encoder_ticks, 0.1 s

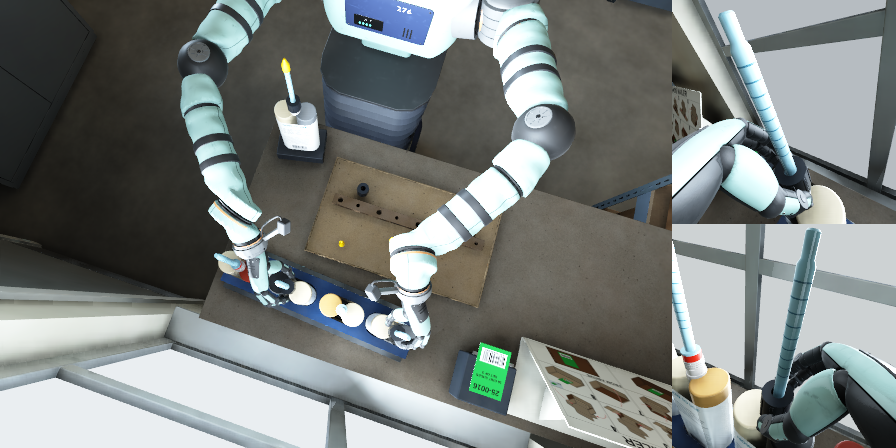R joints 97 36 -81 55 108 -43 61, 713 -22 242, -1 57 -82, 100 1 0, 36, tips 12 16 104, 18 64 106, 3 64 105. L joints 112 45 -112 67 91 -67 143, 730 221 243, 41 -24 -88, -51 -86 0, 36, tips 13 -15 105, 18 -63 106, 3 -63 105. Torso joints 229. Base. Camera 721 90 1061, -20 -7 -98, -31 95 0
3151,2460,1125,2675,3279,1563,2741,36,12,16,104,18,64,106,3,64,105,3318,2564,779,2805,3088,1290,3677,36,13,-15,105,18,-63,106,3,-63,105,229,0,0,2048

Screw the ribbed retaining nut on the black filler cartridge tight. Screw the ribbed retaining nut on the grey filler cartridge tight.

3154,2462,1119,2679,3273,1565,2754,18,12,26,105,18,53,106,3,53,105,3318,2564,779,2805,3088,1290,3677,20,13,-22,105,18,-52,106,3,-53,105,229,0,0,2048
